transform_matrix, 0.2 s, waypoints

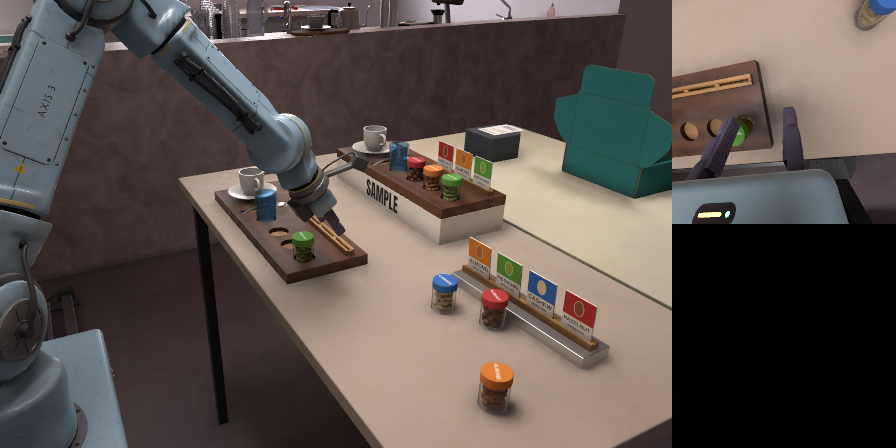R 581 173 120, 52 2 -85, 4 -100 0, 54. Base. Camera 178 -633 542, 40 81 -42, 89 -45 0
matrix: 0.854 0.042 0.519 0.581 0.035 -0.999 0.023 0.173 0.519 -0.001 -0.854 0.120; gripper: 0.054
base: 0.000 0.000 0.000

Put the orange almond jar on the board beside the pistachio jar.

matrix: 0.854 -0.022 0.520 0.582 -0.020 -1.000 -0.011 0.119 0.520 -0.001 -0.854 0.116
